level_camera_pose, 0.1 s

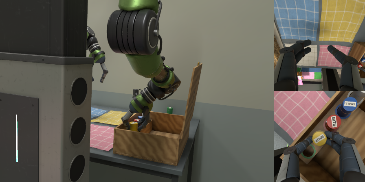R 3 313 942, -22 88 42, 89 0 45, 26, tips 0 -22 145, 12 21 146, -12 21 146. L -204 182 1295, 0 100 0, 93 0 -37, 44, tips 0 31 146, 12 -30 147, -12 -30 147. Base. Camera 1200, 1 18 98, 100 -5 0
R501578486478588542589500545026t500500500i500500500m500500500 L449546574500600500593500463044t500500500i500500500m500500500 B500500500

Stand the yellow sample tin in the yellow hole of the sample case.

R501579486478588542589500546012t500511497i500492498m500491497 Li500499500m500499500
